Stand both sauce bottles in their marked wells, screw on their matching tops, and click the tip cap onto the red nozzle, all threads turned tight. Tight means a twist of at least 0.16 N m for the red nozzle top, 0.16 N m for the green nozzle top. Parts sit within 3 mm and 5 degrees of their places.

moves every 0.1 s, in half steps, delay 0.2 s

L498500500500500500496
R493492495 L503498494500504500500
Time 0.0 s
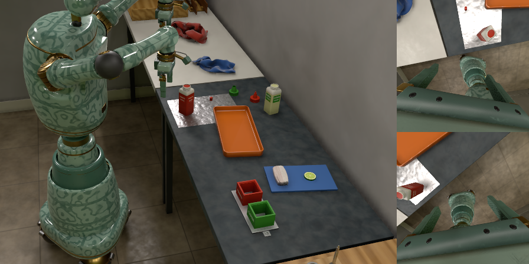C535 R477733657500600500484500401110e433678600 L471720753499600500485500401110e441681816

R482480488 L512498484500508500492
R460478473 L524514469500514500500
R436488454 L536542453500522500489
R416500438 L547566442500530500500
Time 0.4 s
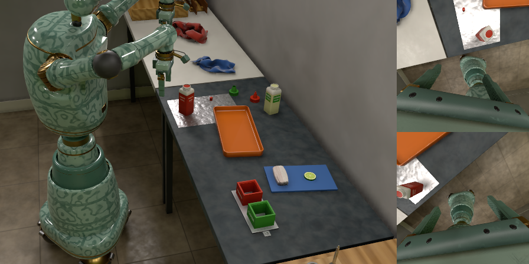C535 R475730656500600500484500401110e431677599 L472720751499600500481500402098e442681815

R407508431 L554580435500534498491
R407512433 L554584435500534498500
R409512437 L554586435500534498500
R421510446498500502500 L553588437498536498500
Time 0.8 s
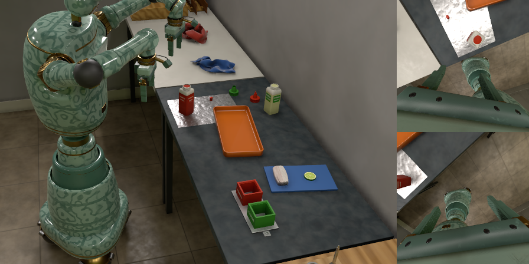C535 R455731641501600501484501401110e414679581 L484736737499600501458500409078e456689802

R440506457 L551590441498534498500
R462504473 L541580455498528496500
R478502485 L525566473499522496500
R487500494 L512546486500514498500
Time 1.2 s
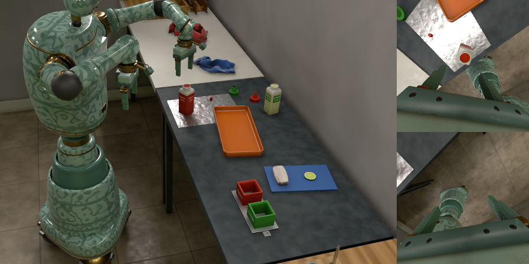C535 R443732633501600500484500401110e403683574 L493752726499600500440499420078e464699793

L503528496
L500512498
L500504500
hold
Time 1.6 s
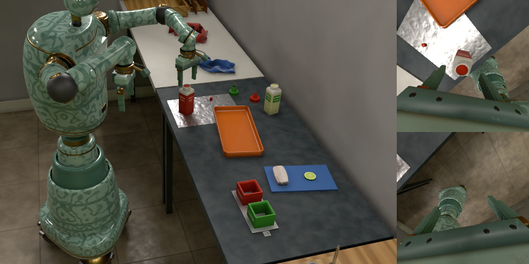C535 R441733631500600500484500401110e400684572 L496761724499600500433500426078e467707789

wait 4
L498498502
hold
hold
hold
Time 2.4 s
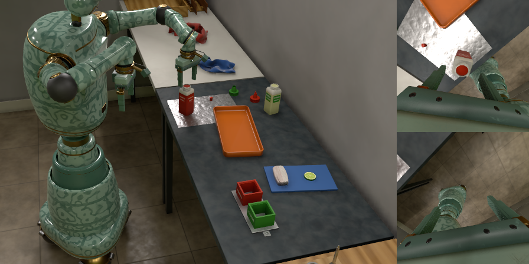C535 R441733631500600500484500401110e400684572 L496761724500600500433500426078e467707789

L496520502
L493544507
L495564507
L498570502500500498500
L500566498e498550498
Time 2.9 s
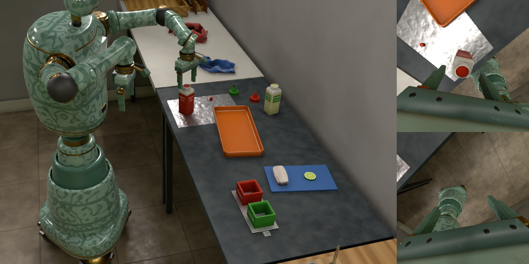C535 R441733631500600500484500401110e400684572 L495766724500600500433500426078e466710790

L498554498
L498538500
L500524500
L500510500
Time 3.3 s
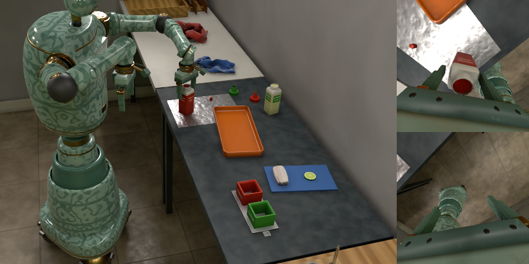C535 R441733631500600500484500401110e400684572 L495779725500600500433500426078e466719790

hold
hold
L498500500498500500471
hold
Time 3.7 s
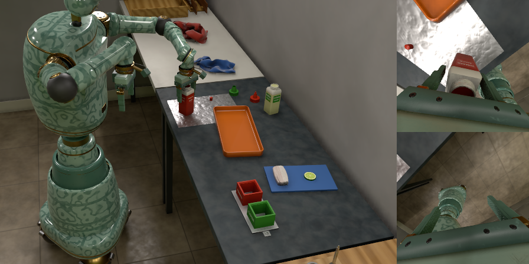C535 R441733631500600500484500401110e400684572 L495782725500600500433501426078e466721790

L500500500500500500500
L500498500
hold
hold
